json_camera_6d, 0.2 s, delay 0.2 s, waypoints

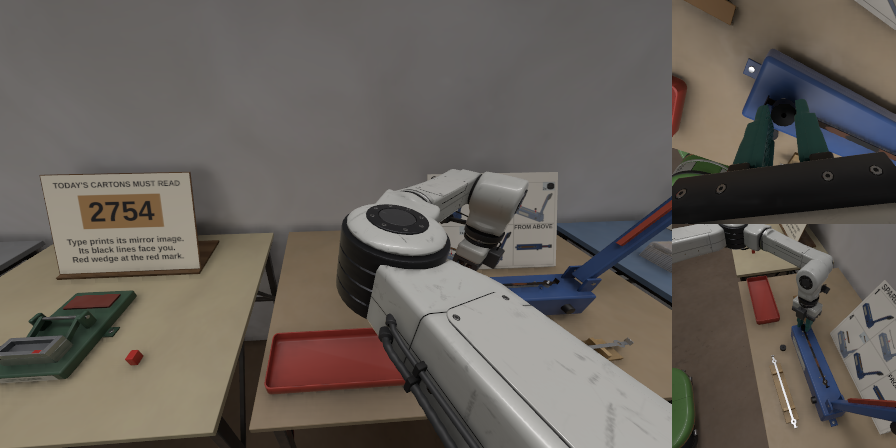R 304 135 539, 0 84 54, 75 -36 55, 26. Base. Camera 511, 0 -84 -54
{"arm": {"position": [0.304, 0.135, 0.539], "rotation": [-0.657, -0.408, 0.634, 0.754, -0.357, 0.552], "gripper": 0.026}, "base": [0.000, 0.000, 0.000]}

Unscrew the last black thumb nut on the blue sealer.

{"arm": {"position": [0.305, 0.136, 0.540], "rotation": [-0.943, -0.179, 0.280, 0.332, -0.513, 0.792], "gripper": 0.000}, "base": [0.000, 0.001, 0.000]}
